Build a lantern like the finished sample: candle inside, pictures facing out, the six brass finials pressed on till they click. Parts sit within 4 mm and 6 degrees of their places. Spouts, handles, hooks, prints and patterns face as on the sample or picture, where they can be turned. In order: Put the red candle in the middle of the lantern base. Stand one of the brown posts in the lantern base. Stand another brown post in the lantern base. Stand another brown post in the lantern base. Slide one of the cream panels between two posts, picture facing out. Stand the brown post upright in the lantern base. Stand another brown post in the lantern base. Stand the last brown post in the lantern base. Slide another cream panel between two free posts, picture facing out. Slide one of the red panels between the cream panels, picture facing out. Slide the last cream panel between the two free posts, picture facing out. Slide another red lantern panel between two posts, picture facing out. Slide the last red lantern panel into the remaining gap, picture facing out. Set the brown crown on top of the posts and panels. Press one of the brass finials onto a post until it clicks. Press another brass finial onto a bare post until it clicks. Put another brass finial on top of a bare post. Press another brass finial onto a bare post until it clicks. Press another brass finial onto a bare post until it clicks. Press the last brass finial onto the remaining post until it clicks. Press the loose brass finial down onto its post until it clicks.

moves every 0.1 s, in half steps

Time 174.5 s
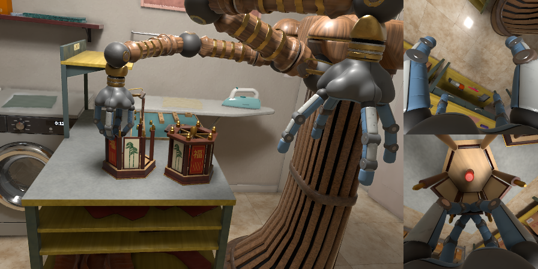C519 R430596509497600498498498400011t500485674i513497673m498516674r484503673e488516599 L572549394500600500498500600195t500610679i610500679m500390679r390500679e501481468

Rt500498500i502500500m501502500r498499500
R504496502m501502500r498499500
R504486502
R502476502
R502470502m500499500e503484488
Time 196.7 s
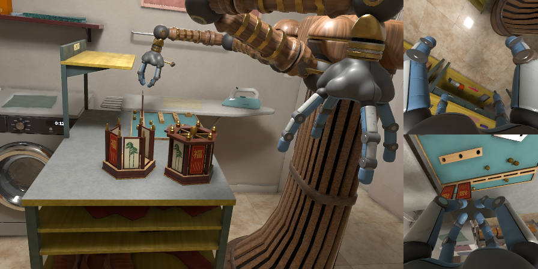C519 R430579680478598496435482426031t500474679i525500679m500525679r475500679e545512717 L572548394500600500498500600195t500610679i610500679m500390679r390500679e501481468

R470538533508472503500
R478536522506480503500
R487530511504488502500
R496520504
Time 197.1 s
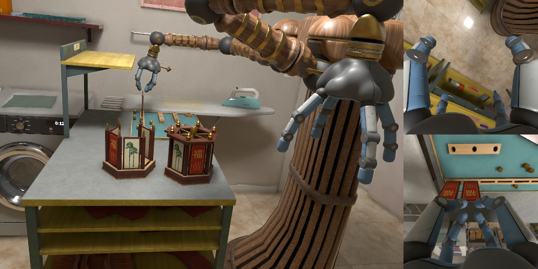C519 R425587684478597496445484418031t500474679i525500679m500525679r475500679e542518715 L572548394500600500498500600195t500610679i610500679m500390679r390500679e501481468

hold
hold
hold
hold
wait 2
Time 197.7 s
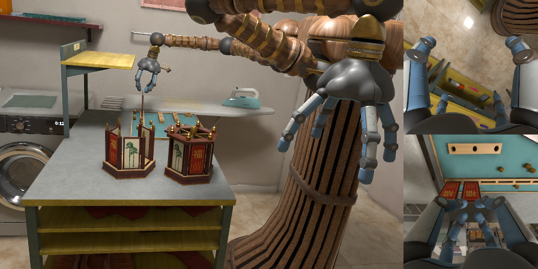C519 R425588684477597496445484418031t500474679i525500679m500525679r475500679e542519715 L572548394500600500498500600195t500610679i610500679m500390679r390500679e501481468

R502498496
hold
hold
hold
R504510498500498500500
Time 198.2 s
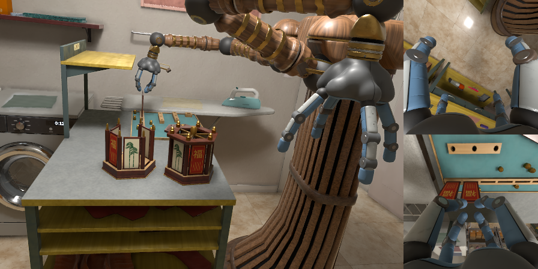C519 R425588684477597496445484418031t500474679i525500679m500525679r475500679e542519715 L572548394500600500498500600195t500610679i610500679m500390679r390500679e501481468

R504524498e496508498
R504528498
R502526498
R504524498502500496500
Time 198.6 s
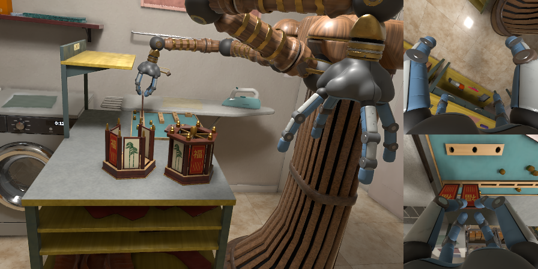C519 R425594684478597496446484417031t500474679i525500679m500525679r475500679e542521715 L572548394500600500498500600195t500610679i610500679m500390679r390500679e501481468

R502518500503500492500
R502510498501500488500
R502504498501500488500
hold
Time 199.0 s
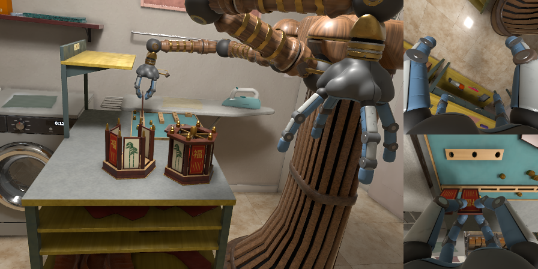C519 R426597684485599497445489417031t500474679i525500679m500525679r475500679e537522713 L572548394500600500498500600195t500610679i610500679m500390679r390500679e501481468

R502496498
hold
hold
Rt500504500i498500500m500497500r503500500
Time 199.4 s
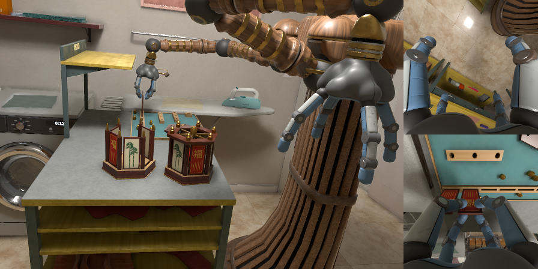C519 R426597684486599498445490417031t500474679i525500679m500525679r475500679e537521713 L573548394500600500498500600195t500610679i610500679m500390679r390500679e501481468

Rt500509500i492500500m500492500r508500500
Rt500512500i488500500m500488500r512500500
Rt500506500i489500500m500494500r506500500
Rt500505499i494500499m500494499r506500499
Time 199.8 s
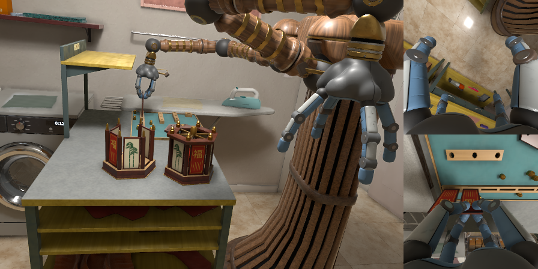C519 R426597684486599498445490417013t500484680i516500680m500517680r483500680e537521712 L572549394500600500498500600195t500610679i610500679m500390679r390500679e501481468

Rt500504497i496500497m500494496r506499496
Rt500510495i489500493m500486492r514499492
Rt500514491i482501488m501479487r521499487
Rt500515491i482501488m502480487r521499487
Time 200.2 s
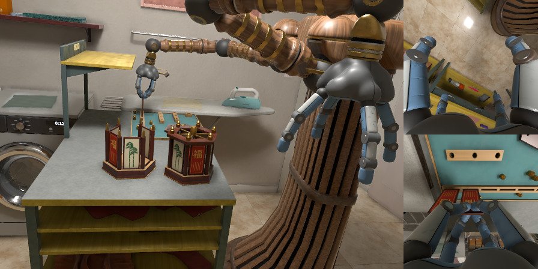C519 R426597684486599498445490417007t500487678i512499677m498514678r486502678e537521712 L572548394500600500498500600195t500610679i610500679m500390679r390500679e501481468

Ri484502490m503481488r520497488
Rt500513492
Ri485503491r519496488
Rm504481488
Rt500516490i482503488m504477485r523495485
R510490501t500523484i471504479m504467475r533495475
R518482502t499524483i470504477m504466474r535495473
R516474502t499524483m504466474
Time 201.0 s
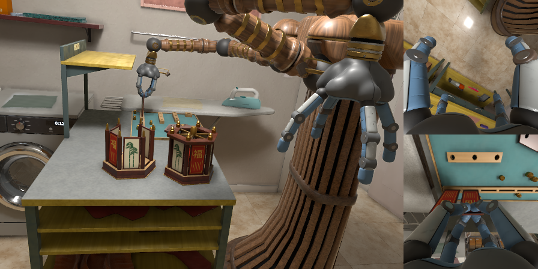C519 R427596684486599498445490417005t500488677i511499676m498513677r487502677e539520713 L572549394500600500498500600195t500610679i610500679m500390679r390500679e501481468

R510468501t499524483
R506458499e492474495
R507450495500498498500t499524483i471505478r534494474
R516438480502490498500
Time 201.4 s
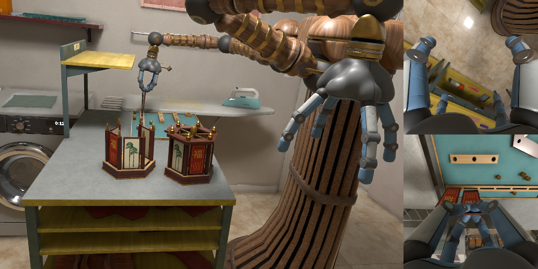C519 R429587684486599498445491417005t500488677i511498676m498513677r487502677e540515714 L572548394500600500498500600195t500610679i610500679m500390679r390500679e501482468

R526428462502480500500
R534422447504474500500t499524483i471506478m505467475r534493474e506458499
R537426433504470500500e501454494
R532430423504468498500e489460487
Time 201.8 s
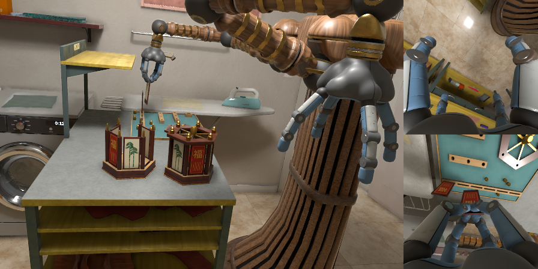C519 R435571673486599498462493408005t500488677i511498676m498513677r487502677e542506714 L573548394500600500498500600195t500610679i610500679m500390679r390500679e501481468

R529438414502468496500t499524482m505467474r534492473e480470482
R523446408502468496500t499524482i471507478r534491473e470470475
R520452404502468498500t499524482m506467474e465472470
R516460399502468498500t499524483e457480466
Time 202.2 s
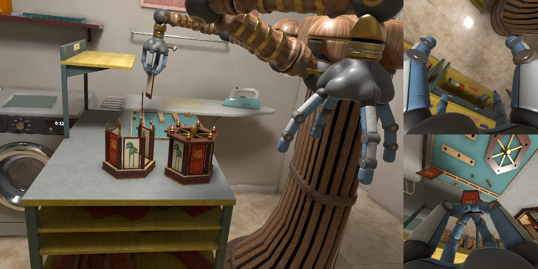C519 R441559653488599498486496401005t500488677i511498676m498513677r487502677e538498710 L572549394500600500498500600195t500610679i610500679m500390679r390500679e501482468

R514466397502468496500e450486461
R511474395502470496500t499524483i471508478r534490473e444486454
R509478394502470496500t499524483e443488450
R507478394502470496500t499524483e443488446
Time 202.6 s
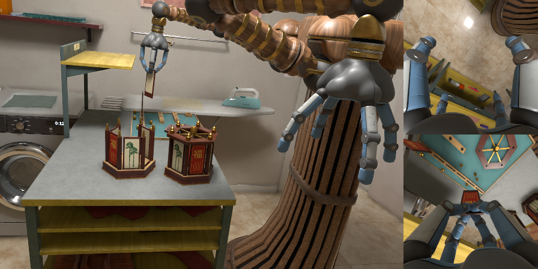C519 R443553630491600498510499400005t500488677i511499676m498513677r487502677e527494701 L572549394500600500498500600195t500610679i610500679m500390679r390500679e501481468

R507478394500472496500t499524483r534489473e444488442
R509480394500470496500t498524483m507467475e444494440
R509480396500470498500t498524483i471509479e444496436
R507478396500472498500t498524483e447494432
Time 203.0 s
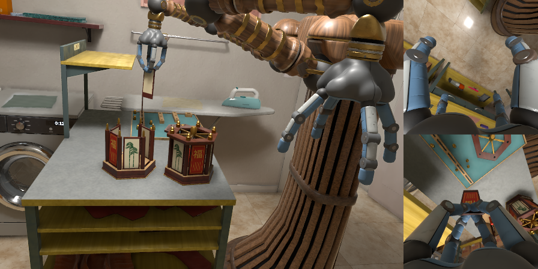C519 R444549606494600497532500405005t500488677i511498676m498513677r487502677e515491687 L572549394500600500498500600195t500610679i610500679m500390679r390500679e501481468

R509478396500470498500t498524483r534488473e447494426
R509480396500470498500t498524483e449498424
R507480396500470498500t498524483i472510479e452498421
R505480396500470498500t498525483e454498415
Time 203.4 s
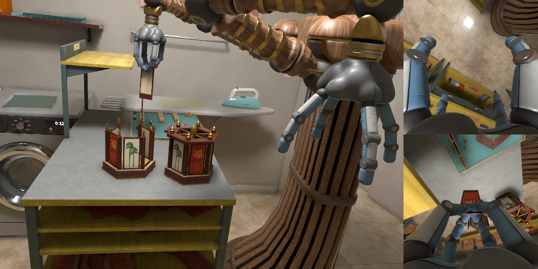C519 R446545585496600497551500414005t500488677i511499676m498513677r487502677e505489671 L572549394500600500498500600195t500610679i610500679m500390679r390500679e501481468

R505484396500470498500t498525483e457500411
R501490396498468498500t498525483m508467475r534487473e459504407
R494496397498468500500t498525482r534487472e462510404
R484508400498468500500t498525482i472511479e464518400
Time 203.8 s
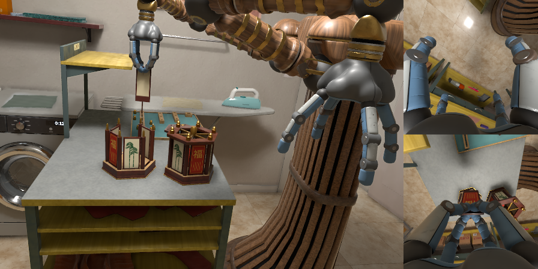C519 R445542558499600497572498431005t500488677i511499676m498513677r487502677e496490650 L572549394500600500498500600195t500610679i610500679m500390679r390500679e501481468

R475518405498466500500t498525482r534486472e468522400
R471526425498470502500t498525482
R471530449500478502500t498525482
R478530476500486502500t498525482m509467475
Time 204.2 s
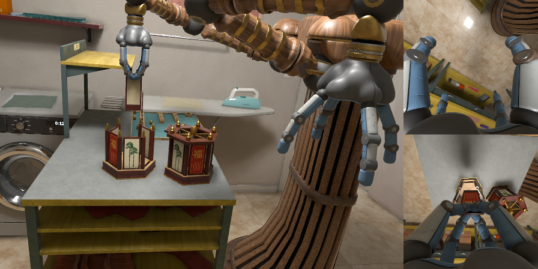C519 R439548540502600497586497449005t500488677i511499676m498512677r487502677e491494631 L572549394500600500498500600195t500610679i610500679m500390679r390500679e501481468

R489524493t498525482i472512479
R498512502t498525482r534485472
R502502504498500502500t498525482
Rt498525482
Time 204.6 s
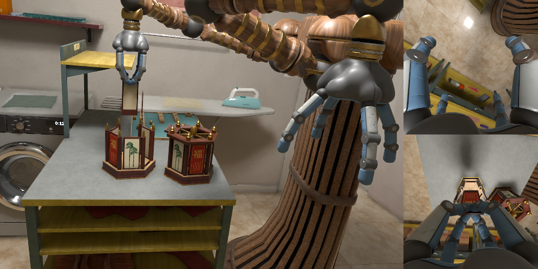C519 R437551539501600497587498451005t500488677i511499676m499512677r487501677e490497630 L572549394500600500498500600195t500610679i610500679m500390679r390500679e501481468

Rt498525482
Rt497525482i472513479r534484472
Rt497525482
R503498506t497525481
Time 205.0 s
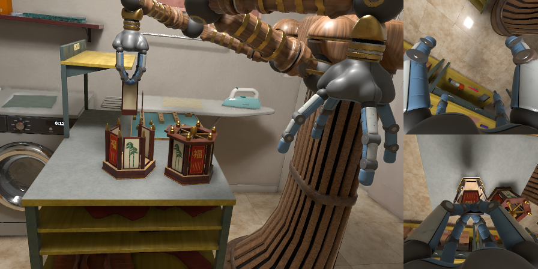C519 R437551538501600497587498451005t500488677i511499676m499512677r487501677e490497630 L572549394500600500498500600195t500610679i610500679m500390679r390500679e501481468

Rt497525481m510467474
Rt497525481
Rt497525482m510467475r534483472
Rt497525482i472514480
Rt497525482
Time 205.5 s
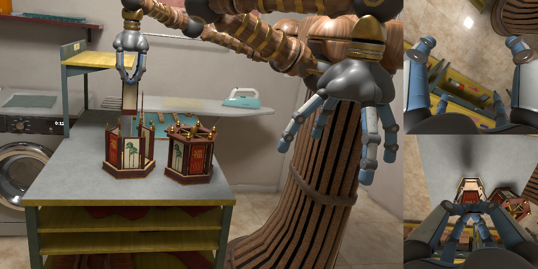C519 R437551539500600497587498451005t500488677i511499676m499512677r487501677e490497630 L572549394500600500498500600195t500610679i610500679m500390679r390500679e501481468

R504504504t497525481i472514479
R502516504500502498500t497525482r535482471
R502534504t497526482m511467475e496516496
R502552502498502498500t497526482i472515479e496526502
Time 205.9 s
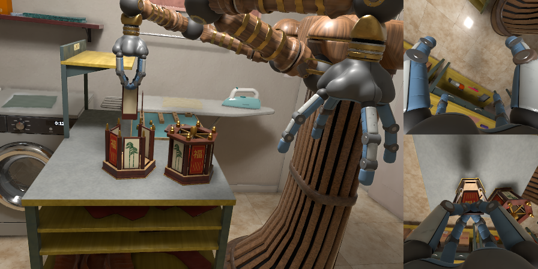C519 R437557539502600497587497450005t500488677i511499676m499512677r487501677e489499631 L572549394500600500498500600195t500610679i610500679m500390679r390500679e501481468

R502564502t497526482e494538503
R502570502t497526481e494542503
R502572502t497526481e494542501
R504572502t497526481r535481471e494542499
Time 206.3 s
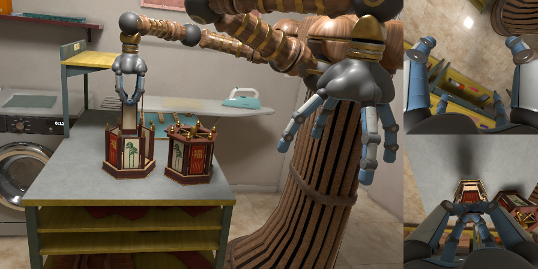C519 R437573539502600496587496450005t500488677i511499676m499512677r487501677e488507632 L572549394500600500498500600195t500610679i610500679m500390679r390500679e501481468

R504570502t497526481e496540500
R502568502t497526481i473516479m512467475
R502556504t497526481
R504538502t497526481
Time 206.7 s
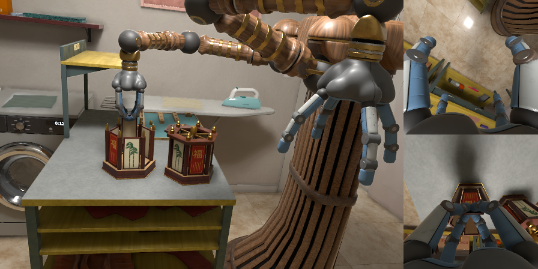C519 R437588539502600496587496450005t500488677i511499676m499512677r487501677e487515633 L572549394500600500498500600195t500610679i610500679m500390679r390500679e501481468

R502518502t497526481
R504506502t497526481
Rt496526481
Rt496526481i473517479
Rt496526481
R502500502t496526481m513467475
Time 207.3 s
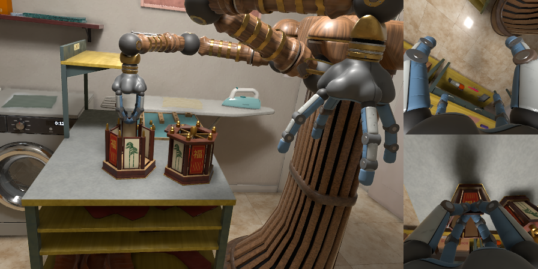C519 R437589539502600496587496450005t500488677i511499676m499512677r487501677e487517633 L572549394500600500498500600195t500610679i610500679m500390679r390500679e501481468

R502506502t496526481
R502510502t496526480
R502512502t496526480
R502514502t496526481
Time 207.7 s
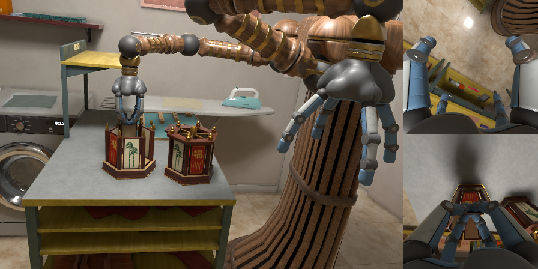C519 R437592539502600496587496450005t500488677i511499676m499512677r487501677e487519633 L572549394500600500498500600195t500610679i610500679m500390679r390500679e501481468

R502518502t496526481i473518479m513467474e500506496
R504520502t496526481
R504518502t496526481
R502512502t496526481
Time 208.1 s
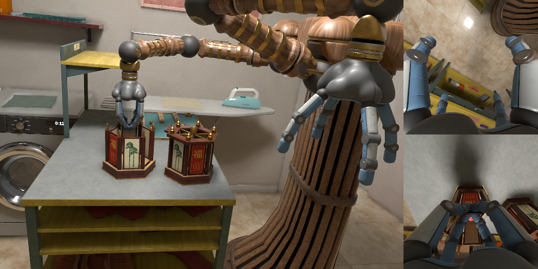C519 R437596539502600496587496450005t500488677i511499676m499512677r487501677e487520633 L572549394500600500498500600195t500610679i610500679m500390679r390500679e501482468

Rt496526481m514467474
Rt496526481r534481471
Rt496526481
Rt496526481
Rt498514491i485509490m505482488r519490487
R502500502t500499500i499500500m500499500r501500500
R502498502i501500500m500501500r499500500
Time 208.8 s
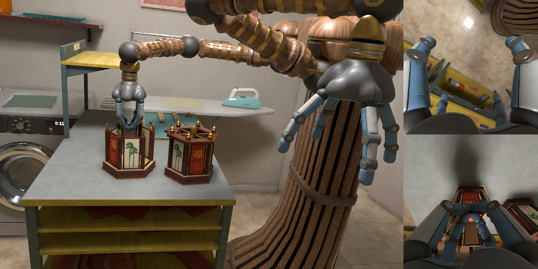C519 R437597539502600496587496450006t500488677i512499676m498513677r487501677e487520633 L572549394500600500498500600195t500610679i610500679m500390679r390500679e501482468

Rt500499500i502501500m501501500r499500500
Rt500499499i502501499m501502499r499499499
Rt500498499i503501499m501502499r498499499
R504494502t500490500i510501501m502509500r491498500
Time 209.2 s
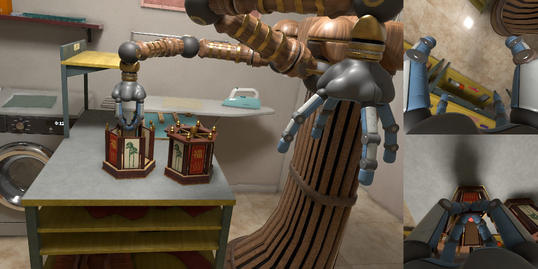C519 R437597539502600496587496450013t500484677i515498676m498516677r484502677e487520633 L572549394500600500498500600195t500610679i610500679m500390679r390500679e501482468

R504482502t500488501i513502502m502511501r489497501
R502472502i509501503m502509502
R502470502t500497501m501504501r496499501
R502470502t500501501m500501501
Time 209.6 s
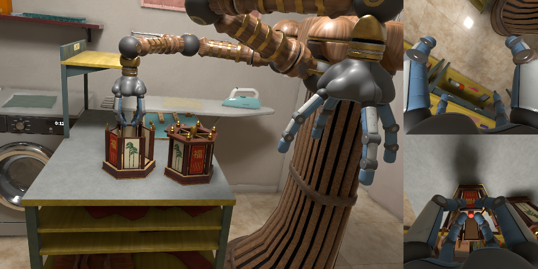C519 R437591539502600496587496450032t500473678i526500679m500526678r474500678e487518633 L572549394500600500498500600195t500610679i610500679m500390679r390500679e501482468

R502468502
R504466502e500484496
R506466505500502500500e500480496
R515462512500506500500e503478508
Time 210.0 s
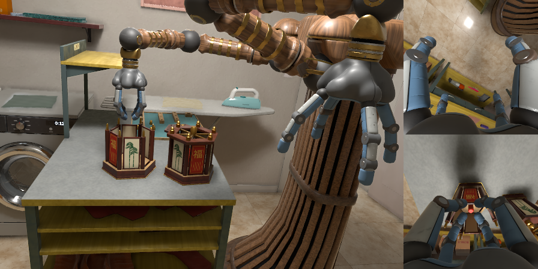C519 R438584539502600496586496449031t500475679i526500679m500526679r474500678e488514634 L572549394500600500498500600195t500610679i610500679m500390679r390500679e501481468

R532456525500512500500
R546448543500518500500
R556450562500524500500
R554452578500528500500e524470579
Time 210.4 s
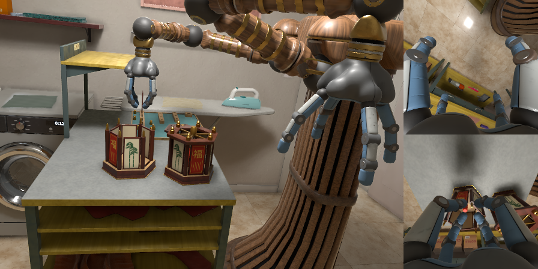C519 R446574548500600496579497438031t500475679i526500679m500526679r474500678e491508646 L572549394500600500498500600195t500610679i610500679m500390679r390500679e501481468

R545460589500530498500e532470586
R534468596500532498500e535478586
R522478601500532500500e538486582
R509486605500530500500e542494583
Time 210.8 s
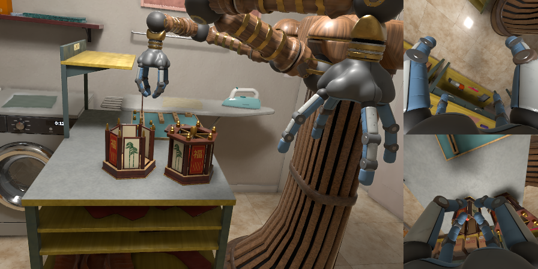C519 R454567571498600495559498420031t500475679i526500679m500526679r474500678e499502666 L572549394500600500498500600195t500610679i610500679m500390679r390500679e501481468

R501492607500528500500e544496579
R493500608500526502500e545498573
R489504607500526504500e545502567
R487506605500526504500e546508563
